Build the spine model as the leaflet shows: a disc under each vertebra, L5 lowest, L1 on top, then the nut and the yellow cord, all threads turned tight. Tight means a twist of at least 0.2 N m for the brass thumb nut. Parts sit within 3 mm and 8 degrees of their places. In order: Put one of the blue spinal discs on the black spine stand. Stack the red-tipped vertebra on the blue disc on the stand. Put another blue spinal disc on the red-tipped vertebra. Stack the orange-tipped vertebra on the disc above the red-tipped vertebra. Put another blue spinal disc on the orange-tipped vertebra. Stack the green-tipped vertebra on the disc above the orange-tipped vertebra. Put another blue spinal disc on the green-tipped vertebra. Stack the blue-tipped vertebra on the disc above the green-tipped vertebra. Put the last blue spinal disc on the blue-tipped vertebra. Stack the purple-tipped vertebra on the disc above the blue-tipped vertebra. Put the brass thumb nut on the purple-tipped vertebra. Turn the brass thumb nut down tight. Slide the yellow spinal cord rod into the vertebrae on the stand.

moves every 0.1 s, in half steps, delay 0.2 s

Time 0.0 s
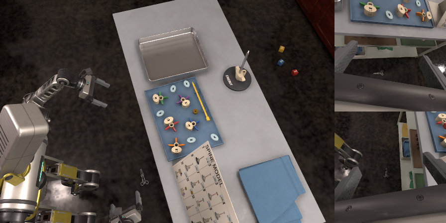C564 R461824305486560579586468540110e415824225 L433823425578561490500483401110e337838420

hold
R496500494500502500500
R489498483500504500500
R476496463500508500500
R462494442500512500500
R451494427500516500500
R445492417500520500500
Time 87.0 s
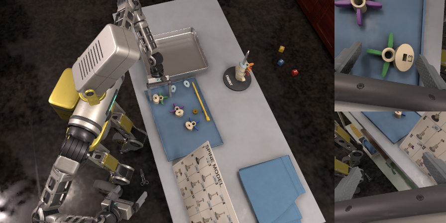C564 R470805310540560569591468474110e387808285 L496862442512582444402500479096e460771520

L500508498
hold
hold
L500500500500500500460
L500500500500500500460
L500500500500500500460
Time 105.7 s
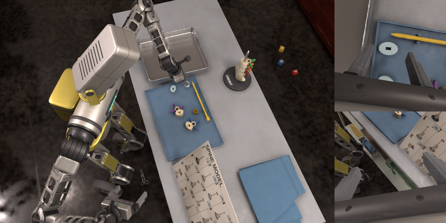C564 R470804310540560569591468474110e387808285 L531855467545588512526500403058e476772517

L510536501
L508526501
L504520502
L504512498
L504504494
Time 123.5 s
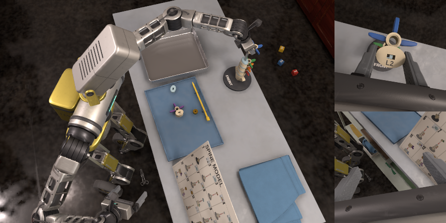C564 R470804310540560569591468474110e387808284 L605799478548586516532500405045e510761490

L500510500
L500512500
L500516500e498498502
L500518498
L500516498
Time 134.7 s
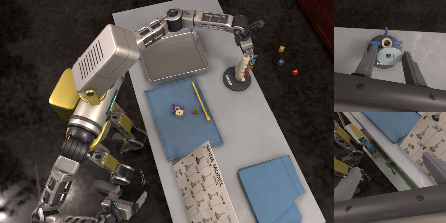C564 R470804310540560569591468474110e387808284 L605801478545589506512500401044e511763490

L500520502
L500518500
L500518500
L500522500
L500530500
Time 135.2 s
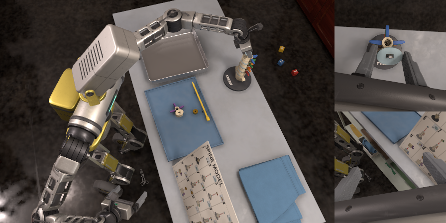C564 R470804310540560569591468474110e387808284 L605806478546589506512500401044e510765491

L500530500
L500526500
L500518500
L500508500
L500504500
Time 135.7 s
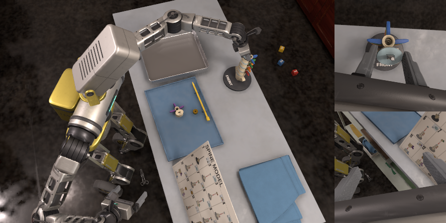C564 R470804310540560569591468474110e387808284 L605813478546589506512500401044e510768492

hold
hold
L500502500500500500516
hold
hold
hold
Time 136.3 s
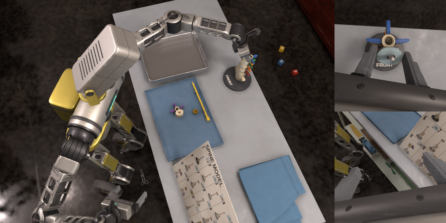C564 R470804310540560569591468474110e387808284 L605813478546589506512500401060e510768492

L496494500
L490486499
L476470498
L462456494
L449456487500498502540
L436470474500496502540
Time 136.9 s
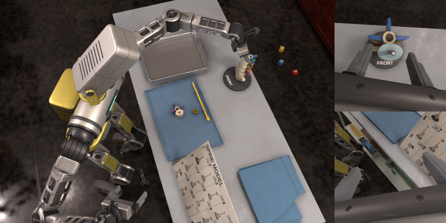C564 R470804310540560569591468474110e387808284 L601809477546589506512500401060e507766496

L428494462500494502528
L423516453498492502500
L420534445498490504500
L420540443498490504500
L420540443498490504500
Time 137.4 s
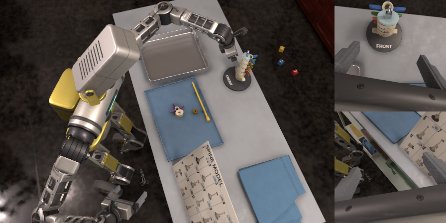C564 R470804310540560569591468474110e387808284 L581807466544589508518500402102e498767504

L418538443498490504500e492500504
L418538443498490504500
L420538443498490504500
L420540443500492506500
L420538443500492504500
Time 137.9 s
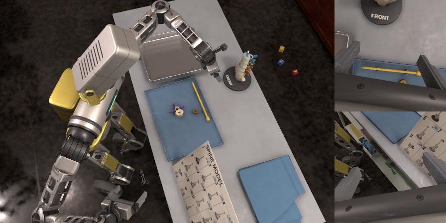C564 R470804310540560569591468474110e387808284 L561816453541590511527499404102e497768505

L420536443498490504500
L420536443498490504500
L420536443498490504500
L420538443498490504500e543510453
L421542447500490504500
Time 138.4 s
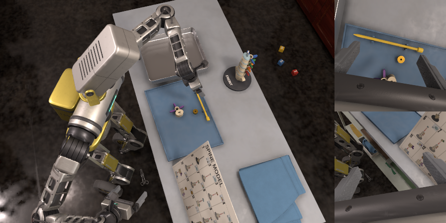C564 R470804310540560569591468474110e387808284 L539826437538592514535500406102e504771499

L423546451500492502500
L432556464498492502500
L449566485498494502500
L468562500
L482546505
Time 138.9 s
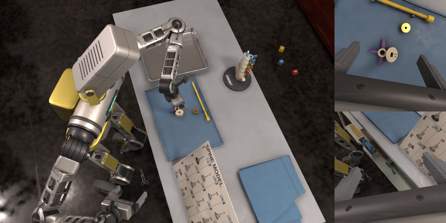C564 R470804310540560569591468474110e387808284 L518841425534593516543500410102e513779486

L492526504
hold
hold
hold
L502508502
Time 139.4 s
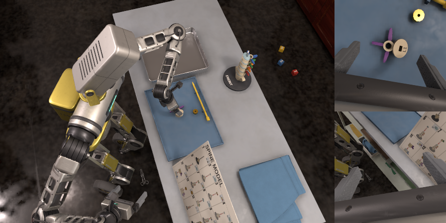C564 R470804310540560569591468474110e387808284 L516848426534593516543500410102e513783486

L504520504
L508536503e498510498
L510546503e500510496
L510544503
L506538504
L504530504
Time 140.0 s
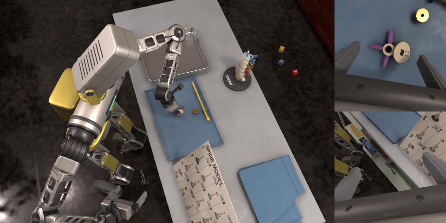C564 R470804310540560569591468474110e387808285 L518857427534593516543500410102e512785486

L504526502
L504522502500498500500
L502518502
L500510500
hold
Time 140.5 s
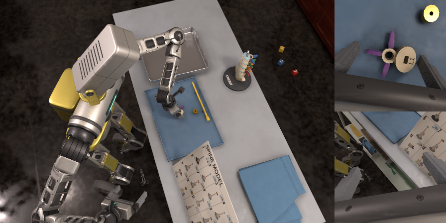C564 R470804310540560569591468474110e387808285 L519864427534593517544500410102e512789485

hold
L500500500500500500460
L500500500500500500460
L500500500500500500460
L500500502500500500490
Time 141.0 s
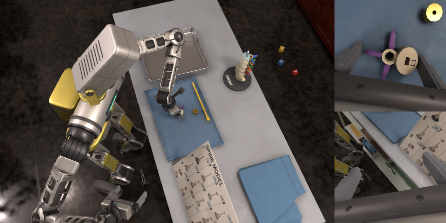C564 R470804310540560569591468474110e387808285 L519865427534593516544500410083e512789485

L500500502500500500490
L500500500500500500490
hold
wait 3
L502486500
L502470500500502500500
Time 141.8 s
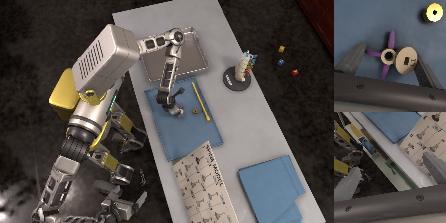C564 R470804310540560569591468474110e387808285 L519864427534593517544500410082e512789485

L502456498500504500500
L504448494500510500500
L513460485500526500500
L523482479500542500500e500476506
L526496472500552500500e500478508
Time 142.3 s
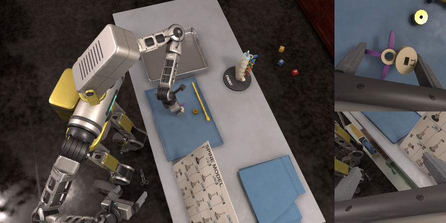C564 R470804310540560569591468474110e387808285 L521854425536593511530500405082e512784487

L526498470500556500500e499482508
L526500470500558500500e497484510
L526500470500558500500
L524500470498556500500
L524500470498556500500
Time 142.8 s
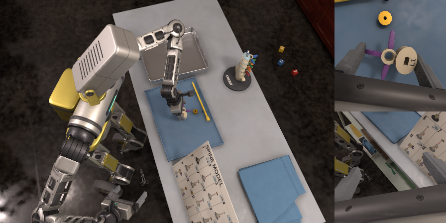C564 R470804310540560569591468474110e387808284 L528854418537593494483501402082e511779489

L524502470500558500500
L524502470500558500500e506480494
L522500471500558500500
L520500471500556500500
L518508473500552500500
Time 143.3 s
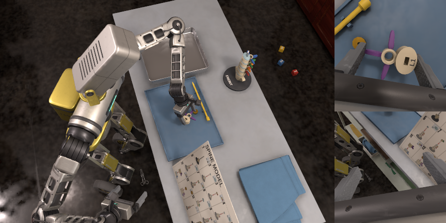C564 R470804310540560569591468474110e387808285 L535854409527593474431500428082e512774489

L517518479500544500500
L511532487500528498500
L504544496500514498500
L500542500
L500528500
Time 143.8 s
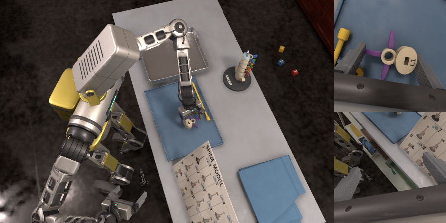C564 R470804310540560569591468474110e387808285 L538862405519593468413501450082e514776485

L500514500
hold
hold
L500500500500500502516
hold
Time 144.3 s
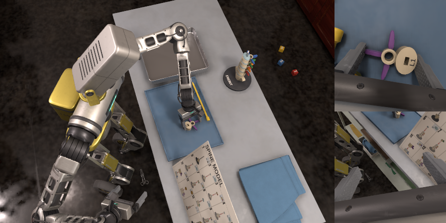C564 R470804310540560569591468474110e387808285 L538865405519593468413501450082e515778484

L500500500500500500500
hold
L498498502
L496488506e498486506
L493474512500498500463
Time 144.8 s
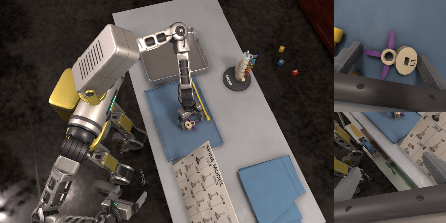C564 R470804310540560569591468474110e387808285 L537864405519593468413500450098e514778484

L489454517500494498500
L485436519498490498500
L489416511498478498500
L490406501496466498500
L491404491496456496500e498468500
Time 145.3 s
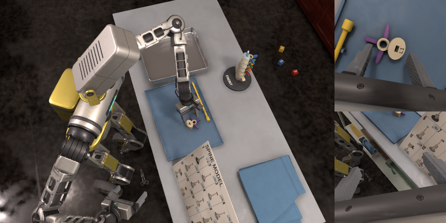C564 R470804310540560569591468474110e387808284 L535847409524592469420501440061e510772492

L493412486496448494500e511468483
L493434482498446492500e524476466
L491460485498444494500
L491480487498442492500
L491496487500442492500
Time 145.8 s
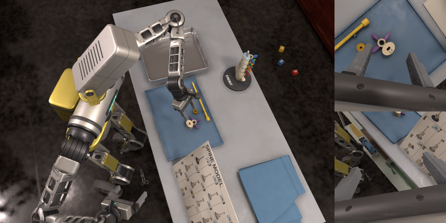C564 R470804310540560569591468474110e387808284 L532830406540589480453501411061e513765487

L491506487500444492500
L489514487500444492500e533514420
L487518489499442490500e531518418
L487522489499442490500e523526416
L489528489500444492500e515534421
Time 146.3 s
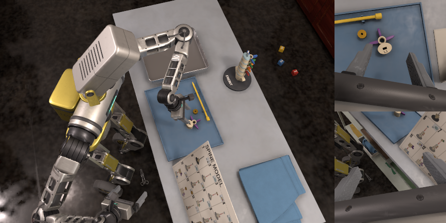C564 R470804310540560569591468474110e387808284 L529832402552585508511502401061e523769467

L489538491500446492500e510540433
L496550494500458494500e503542452
L502560500500470496500e498542470
L506552504500484496500e497532486
L504536504500494498500e498518496
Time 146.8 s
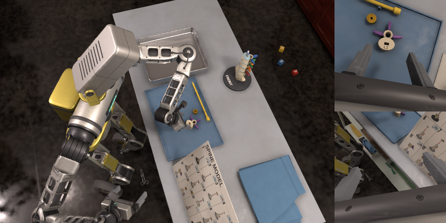C564 R470804310540560569591468474110e387808284 L528843400550582527547501412061e525779451

L502518502
hold
hold
hold
L506506504500504500500
L511514509500506500500
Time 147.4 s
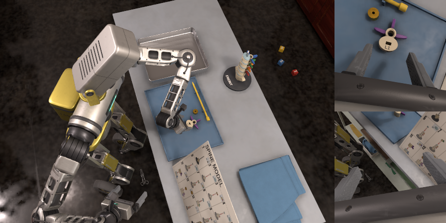C564 R470804310540560569591468474110e387808285 L529848401550582529550500413061e524782450

L517528515498508500500
L523540519500508500500
L521542515500506500500
L515540509
L510534505
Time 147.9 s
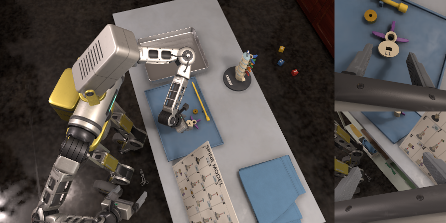C564 R470804310540560569591468474110e387808285 L533856405552582525544500410061e523784455

L508528503
L504524502
L504518502
L502510500
hold
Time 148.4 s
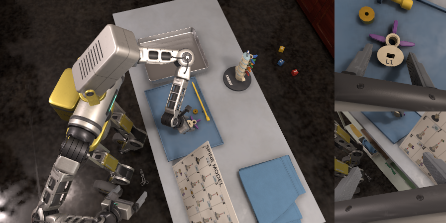C564 R470804310540560569591468474110e387808285 L535863406552582525544500410061e523788455

L500500500
L500500502500500500460
L500500500500500500460
L500500500500500500460
L500500500500500500490
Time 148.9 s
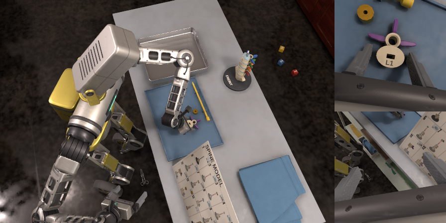C564 R470804310540560569591468474110e387808285 L535864406552582525544500410045e522788455

L500500500500500500490
L500500500500500500490
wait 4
L500486500
L500470500
L502446502e507466510
L508430505e507454516
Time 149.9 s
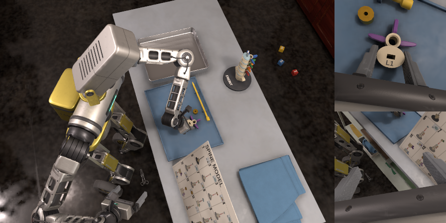C564 R470804310540560569591468474110e387808285 L535861406552582525544500410043e523787456

L523424517
L540428530500502500500
L559436544
L571442554500504500500
L576446557
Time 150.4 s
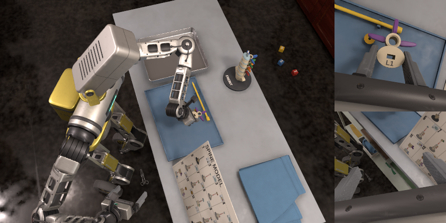C564 R470804310540560569591468474110e387808285 L544842412552582524543499410043e522774467

L576448557500504500500
L576446557500504500500e475466552
L576446557500504500500
L576446557500504498500
L576448557500504498500
